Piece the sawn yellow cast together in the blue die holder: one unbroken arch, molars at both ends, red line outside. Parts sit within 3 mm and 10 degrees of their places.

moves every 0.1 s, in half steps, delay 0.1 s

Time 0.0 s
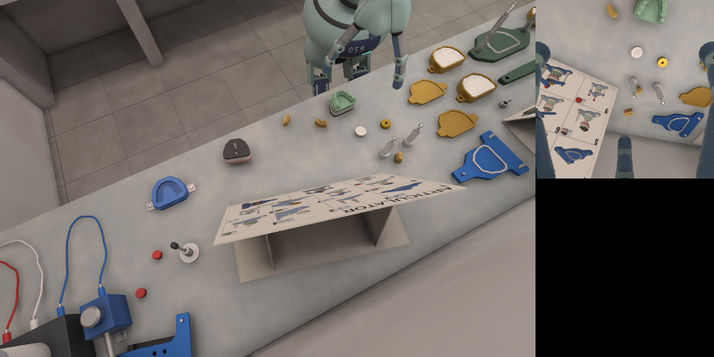C566 R547616366500600501599500517142t500418647i571541647m429541647e570532446

hold
B500499501
B500495503
B500491505
B501486507
B501482510
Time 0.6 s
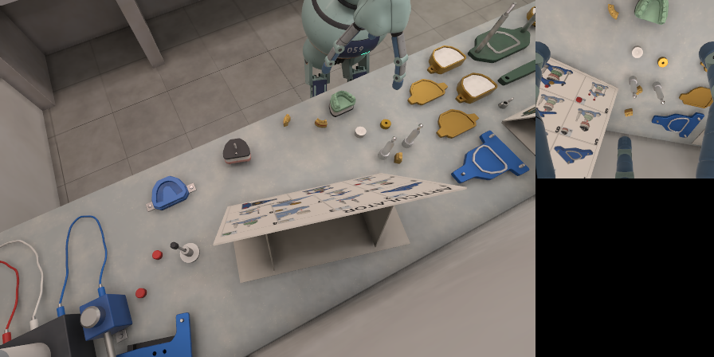C566 R545616365500600501598500518142t500418647i571541647m429541647e567532446

B501478513
B501475515
B502471517
B502468518
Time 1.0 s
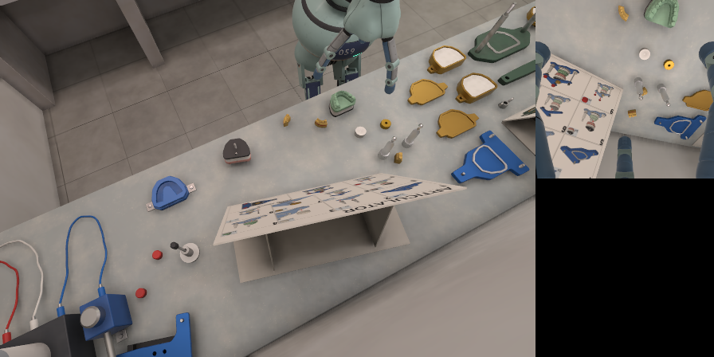C566 R539616361500600501597500523142t500418647i571541647m429541647e558532443

B502466519
B502465520
B502464521
B502463521
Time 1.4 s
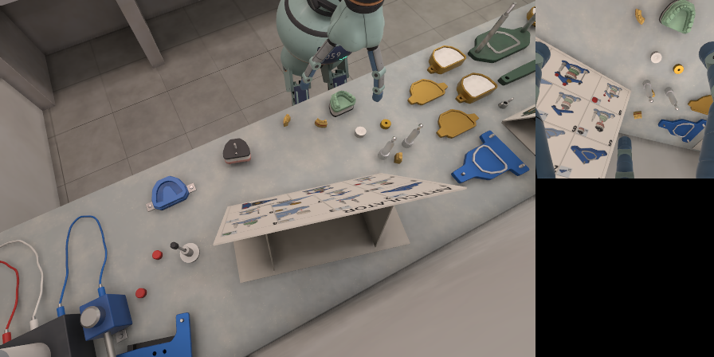C566 R532616356500600501596500528142t500418647i571541647m429541647e545532438

B502462522
B502463521
B502465521
B502467520
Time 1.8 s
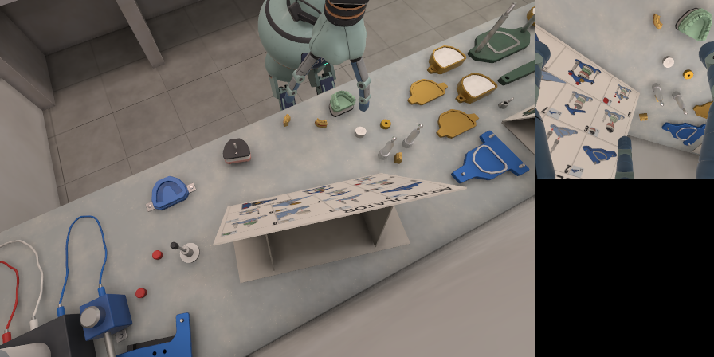C566 R524616349500600501594500534142t500418647i571541647m429541647e531532432

B502469518
B502471516
B502474515
B501478513
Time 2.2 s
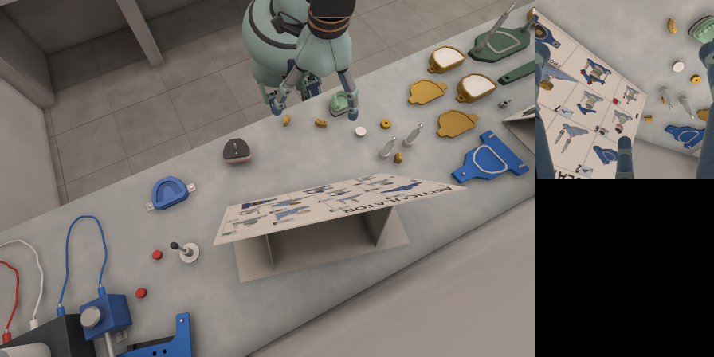C566 R518616343500600501592500539142t500418647i571541647m429541647e521532427

B501482511
B501486508
B500490505
B500495503
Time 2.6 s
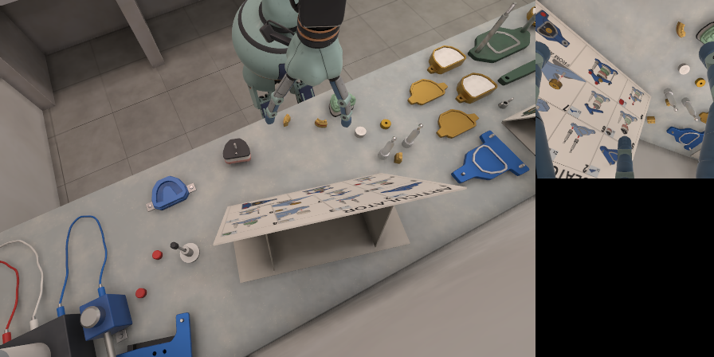C566 R515616340500600501591500542142t500418647i571541647m429541647e516532424

hold
hold
hold
hold
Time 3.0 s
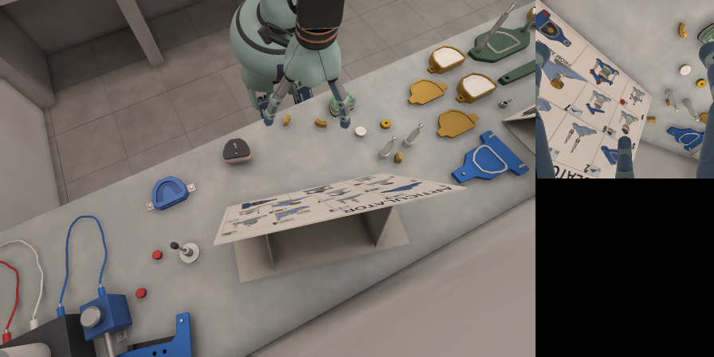C566 R515616340500600501591500542142t500418647i571541647m429541647e516532424

hold
R521502499500514500500t500512500i490494500m510494500
R545506498500528500500
R564508497500532500500t500511499i491495499m509495499
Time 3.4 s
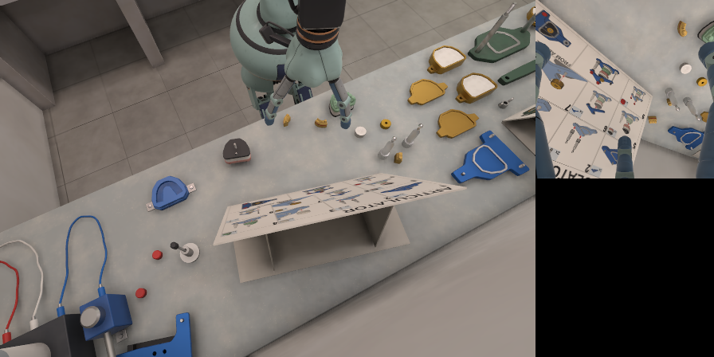C566 R518617339500600501593500536134t500425647i565537647m435537647e517532423

R577510498500532500500t500507499i491495499m509495499
R591512496498532499500t500506500i490495500m510495500
R605514495500532497500t500505500i490494500m510494500
R614518492501532498500t500506500i489494500m511494500
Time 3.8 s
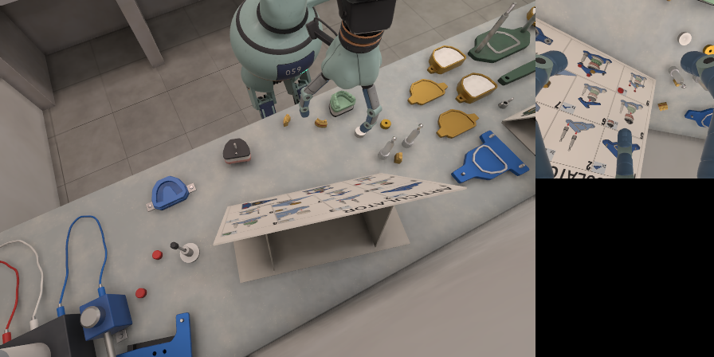C566 R536619339499600500599500512110t500435647i553531647m447531647e522534421

R621522490501534498500t500507500i490494500m510494500
R624524487500534497500t500508500i490494500m510494500
R622526483498532499500t500508500i490494500m510494500
R618534475498532499500t500509500i490494500m510494500
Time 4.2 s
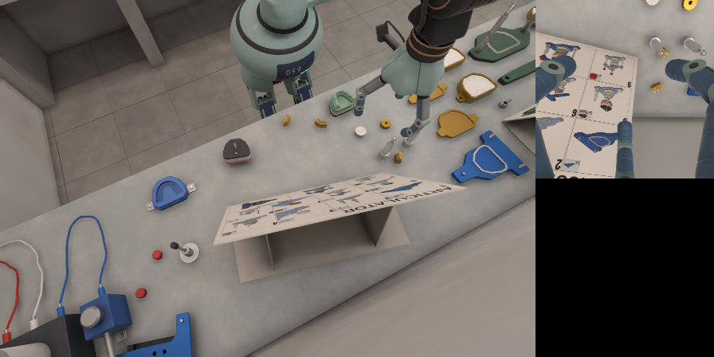C566 R562624337499600501599501486085t500444647i542524647m458524647e532540413

R611542464500532497500t500509500i490494500m510494500
R593552449500532497500t500510500i490494500m510494500
R570560438500532497500t500512500i491495500m509495500
R547568438500532497500t500512500i495497500m505497500
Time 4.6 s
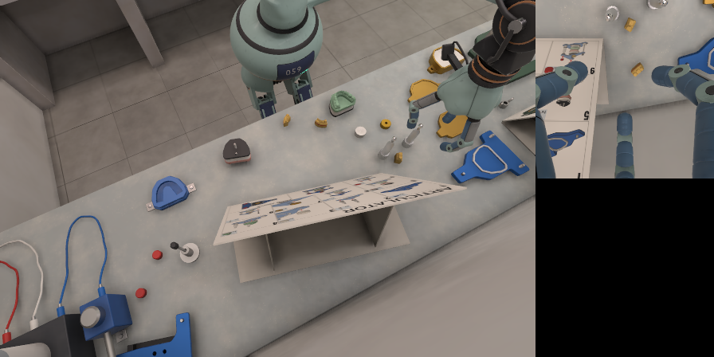C566 R585634328499600501593501463060t500455647i530517647m470517647e544555399

R531574445498532499500t500512500i497498500m503498500
R519574461498532499500t500502500i496498499m504498499
R509572476498532499500t500508497i487492495m513492495
R503564487498534499500t500503499i497498499m503498499
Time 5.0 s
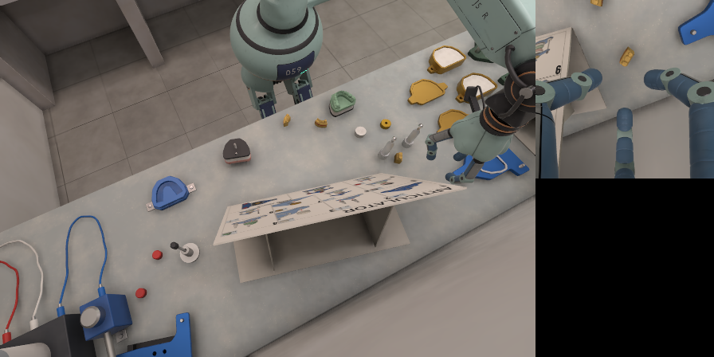C566 R592651318500600501579501439040t500467646i522513645m478513645e550569391

R501554496498534499500t500511497i491495496m509495496
R498542499498532499500t500501502i507504503m493504503
R498532499498530499500
R500518500500518500500
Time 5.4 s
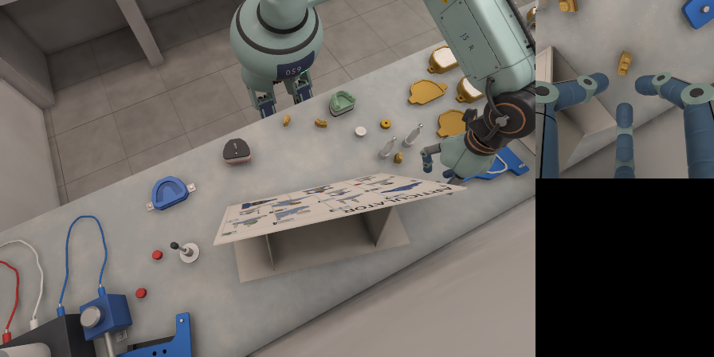C566 R592660317500600500564500423032t500473645i520511645m480511645e550572389

R500506500500506500500i503502501
hold
hold
Rt500510500i501501500m508496500
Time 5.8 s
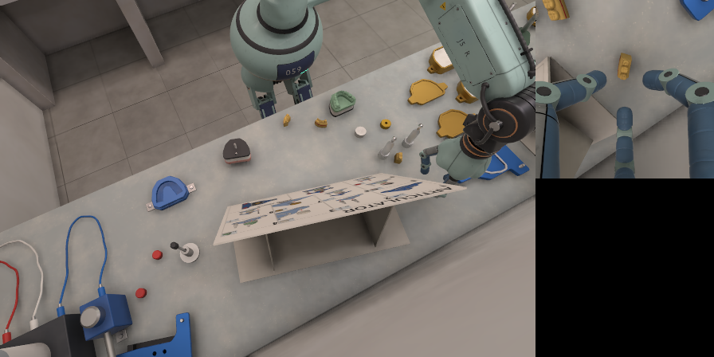C566 R592662317500600500559500419042t500471647i525514647m475514647e550572389

Rt500512500m507496501
Rm508496500
Rm506497500
Rm504498499
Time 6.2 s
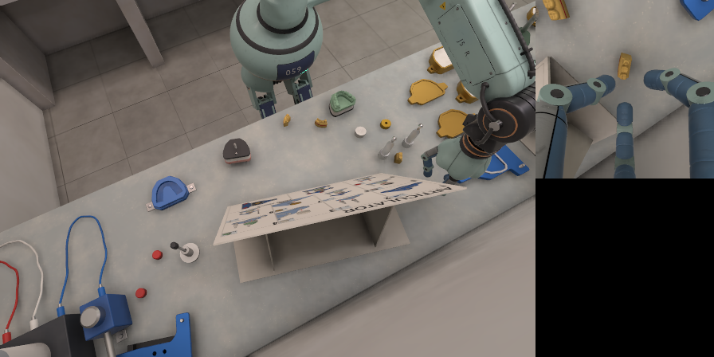C566 R592662317500600500559500419029t500482647i526515647m482510647e550572389

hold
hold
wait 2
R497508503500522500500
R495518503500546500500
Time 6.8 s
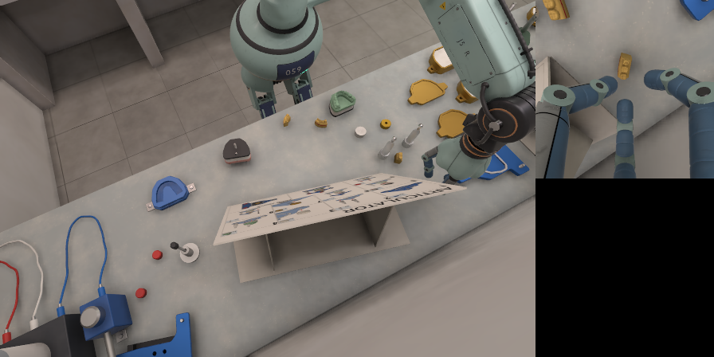C566 R592662317500600500558500418027t500483647i526515647m485509647e550572389

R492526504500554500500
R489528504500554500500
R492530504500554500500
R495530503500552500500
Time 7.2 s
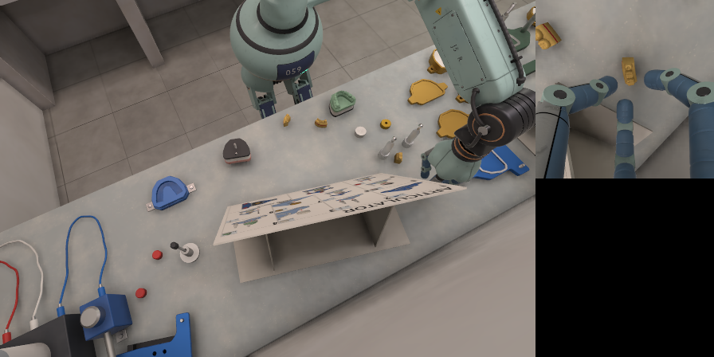C566 R590667318500600500520500402027t500483647i526515647m485509647e550572388

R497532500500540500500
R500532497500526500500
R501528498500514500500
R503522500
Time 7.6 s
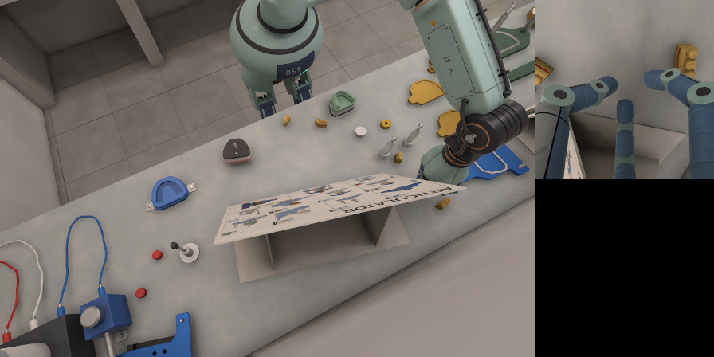C566 R589675318500600500494500400027t500483647i526515647m485509647e551576387

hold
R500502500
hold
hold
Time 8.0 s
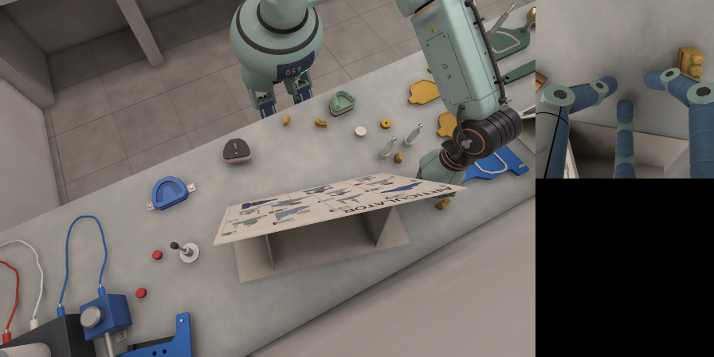C566 R590677318500600500493500400027t500483647i526515647m485509647e551576386

R501484498
R501468498
R500450500
R499438502
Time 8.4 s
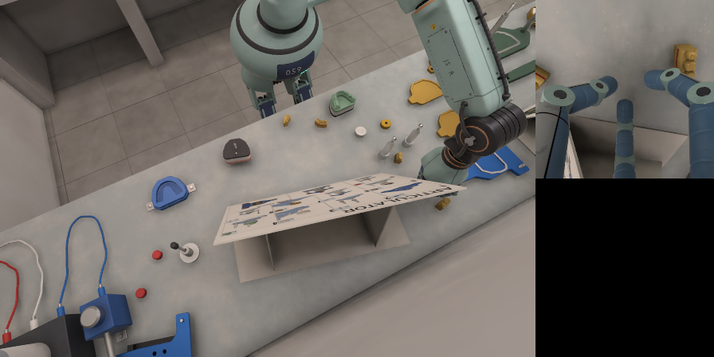C566 R590672318500600500493500400027t500483647i526515647m485509647e551573388

R499424502
R500418500
R500418500
R500424500
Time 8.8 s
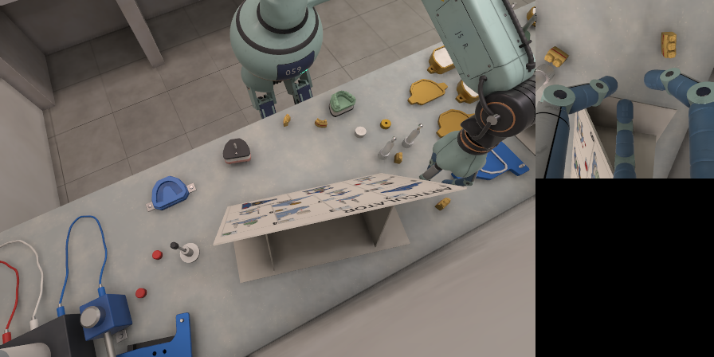C566 R590655318500600500493500400027t500483647i526515647m485509647e549567391

R500434500
R500446500
R500458500
R500468500
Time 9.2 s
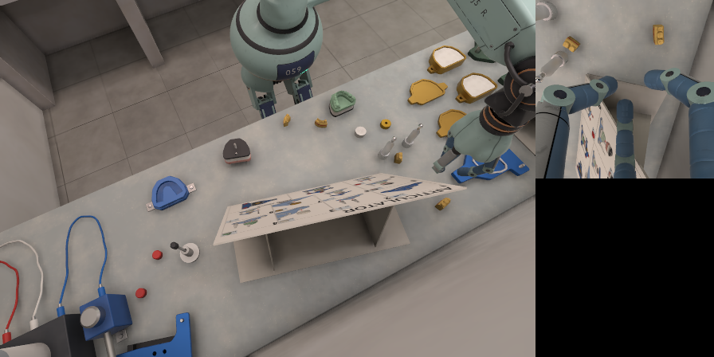C566 R590641318500600500493500400027t500483647i526515647m485509647e548564393

R500484500
R500494500
hold
hold
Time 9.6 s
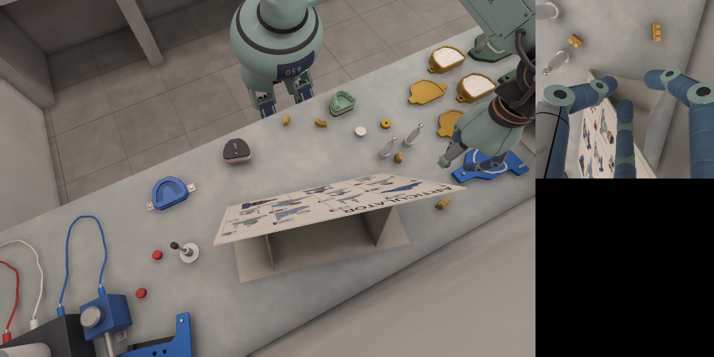C566 R590638318500600500493500400027t500483647i526515647m485509647e548564393

B501501500
B505506500
B511513500
B516519499
B517520499
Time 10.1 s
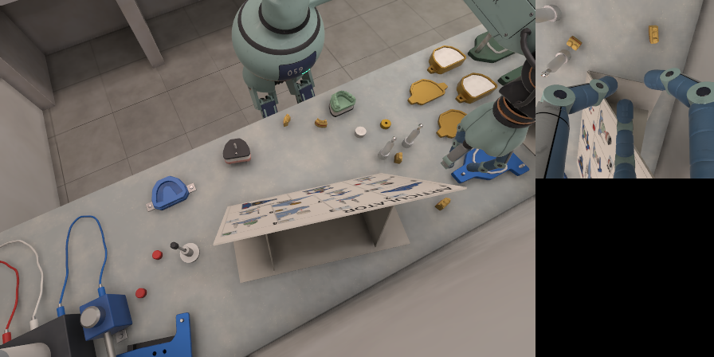C566 R594638317500600500493500400027t500483647i526515647m485509647e554564391

B513515499
hold
hold
hold
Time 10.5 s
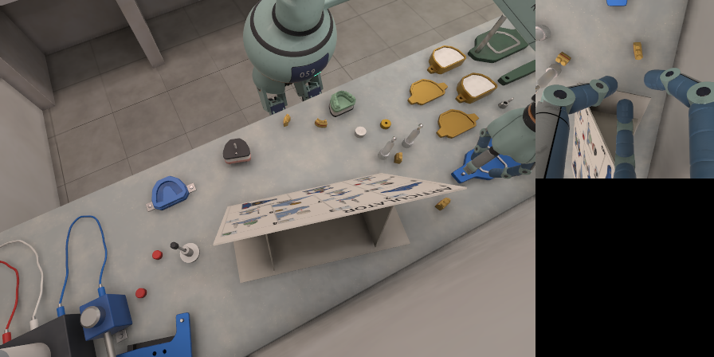C566 R601638314499600500493500400027t500483647i526515647m485509647e559564390

hold
hold
hold
hold
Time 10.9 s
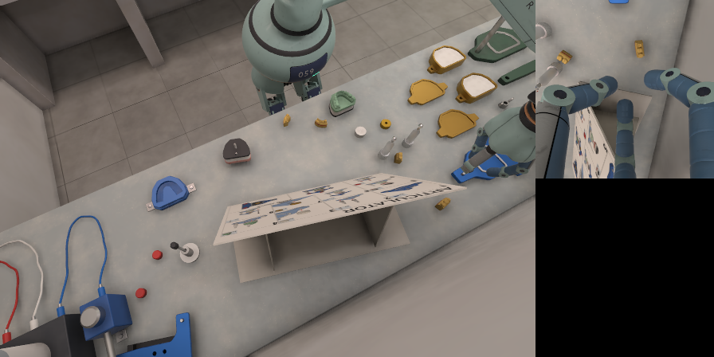C566 R600638315500600500493500400027t500483647i526515647m485509647e558564390

R501520496500492500500
R503542490500484500500
R504558485500482500500
R504566483500482500500
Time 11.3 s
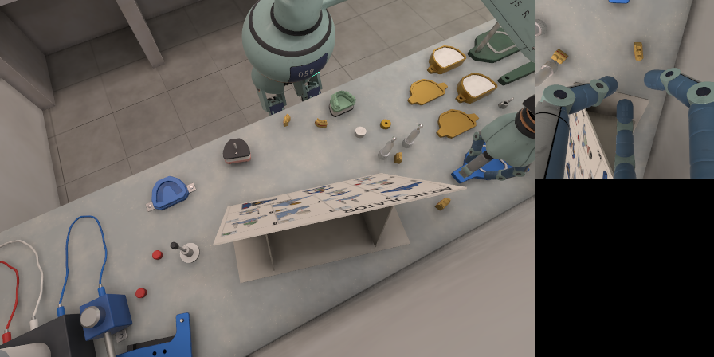C566 R601644313500600500500500400027t500483647i526515647m485509647e559567388

R504568483500482500500
R505566484498482499500
R504558485498482499500
R503550487500482500500
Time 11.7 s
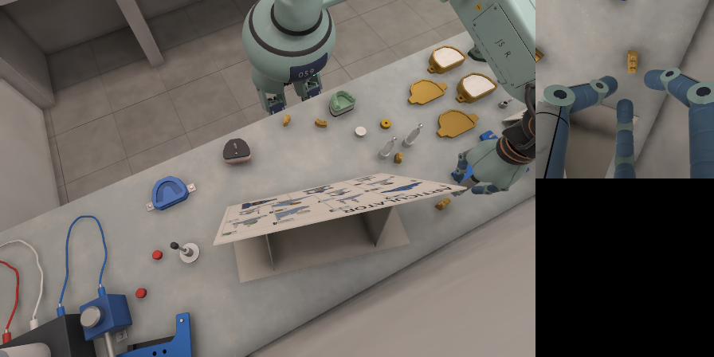C566 R602659310500600500514500401027t500483647i526515647m485509647e561576383

R503538490500482500500
R502528494500482500500
R501514496
hold
